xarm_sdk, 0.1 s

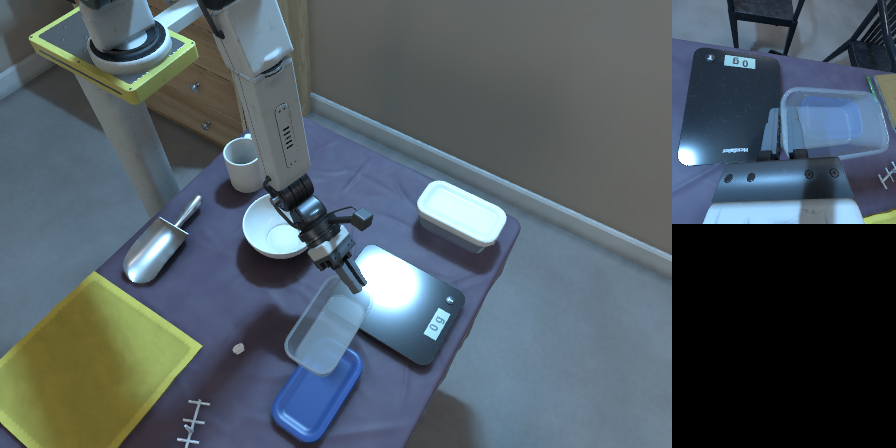R 627 -81 826, 80 -18 -58, 4 -93 35, 8. Camera 806 -425 1557, -31 48 -82, 84 55 1
arm.set_servo_cartesian([627.4, -80.5, 825.9, 148.3, -47.5, 27.1])
arm.set_gripper_position(98)

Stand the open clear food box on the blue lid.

arm.set_servo_cartesian([643.2, -127.0, 819.9, 148.2, -47.5, 25.3])
arm.set_gripper_position(0)
